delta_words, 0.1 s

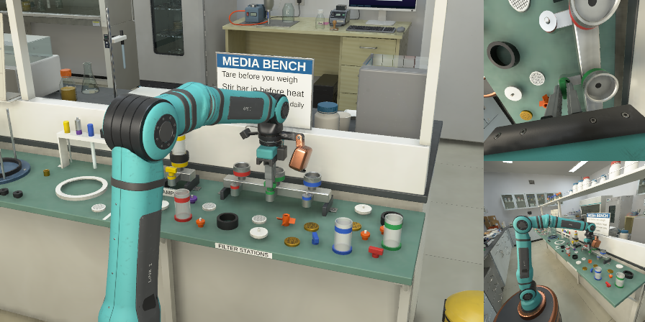R 73 705 1536, 0 100 0, 36 0 93, 11. Camera 796, 0 38 92, 100 1 0

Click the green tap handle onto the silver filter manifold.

R up 3 tipaway 0 open 15
